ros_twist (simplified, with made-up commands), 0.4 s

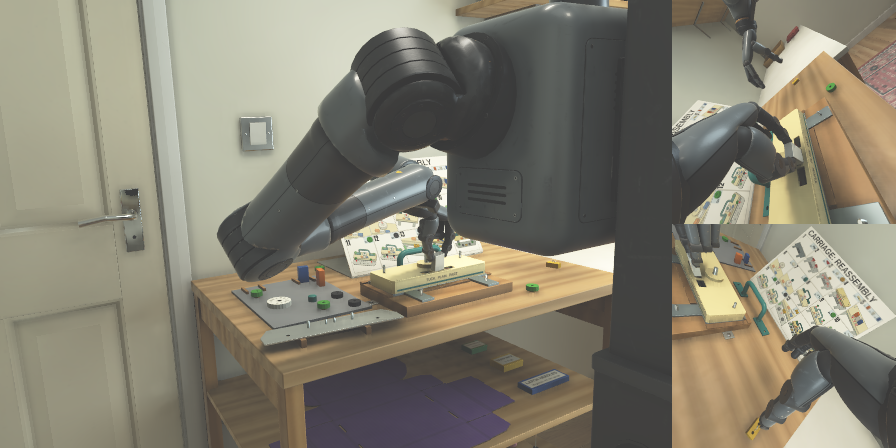R 499 -437 124, 0 0 -100, 85 53 -1, 96, tips 16 -9 123, 29 103 124, 6 103 125, -18 103 121. L 470 -130 94, 18 -13 -98, -21 96 -17, 8, tips 17 -30 123, 25 -63 125, 6 -45 63, -14 -42 56. Base. Camera -366 546 356, 87 -46 -18, -47 -88 -4

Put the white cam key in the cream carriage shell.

right_twist: {linear: {x: 0.000, y: 0.000, z: 0.000}, angular: {x: 0.00, y: 0.00, z: 0.00}}
right_gripper: {position: 0.095}
right_thumb: {thumb_x: 0.000, thumb_y: 0.000, thumb_z: 0.000}
right_index: {index_x: 0.000, index_y: 0.000, index_z: 0.000}
right_middle: {middle_x: 0.000, middle_y: 0.000, middle_z: 0.000}
right_ring: {ring_x: 0.000, ring_y: 0.000, ring_z: 0.000}
left_twist: {linear: {x: 0.020, y: -0.011, z: -0.017}, angular: {x: 0.21, y: 0.33, z: 0.00}}
left_gripper: {position: 0.000}
left_thumb: {thumb_x: 0.000, thumb_y: 0.000, thumb_z: 0.000}
left_index: {index_x: 0.000, index_y: 0.000, index_z: 0.000}
left_middle: {middle_x: 0.000, middle_y: 0.000, middle_z: 0.000}
left_ring: {ring_x: 0.000, ring_y: 0.000, ring_z: 0.000}
cmd_vel: {linear: {x: 0.000, y: 0.000}, angular: {z: 0.000}}
